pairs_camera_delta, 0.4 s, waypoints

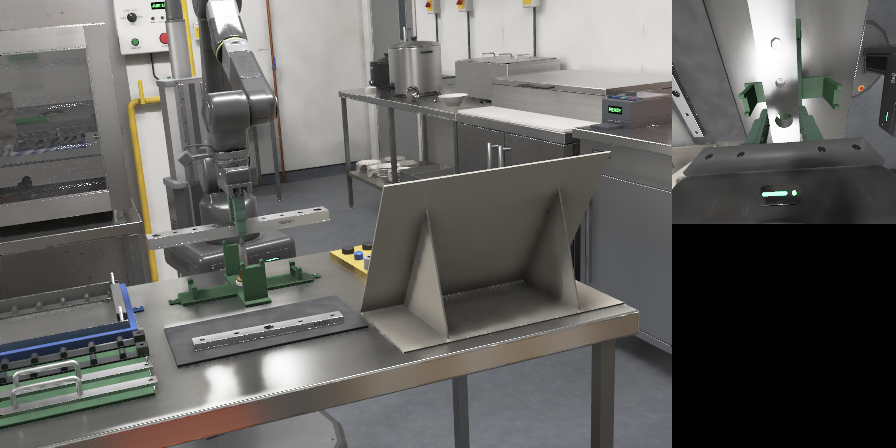R -192 2 1532, 8 96 26, -33 -22 92, 40. Base. Camera 524, -8 -96 -26

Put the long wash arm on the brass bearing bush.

position x=-2 y=+3 z=+12 rotation rx=+0.1 ry=+0.0 rz=+0.0 grip=-10 | base forward=+0 left=+0 turn_left=+0.0
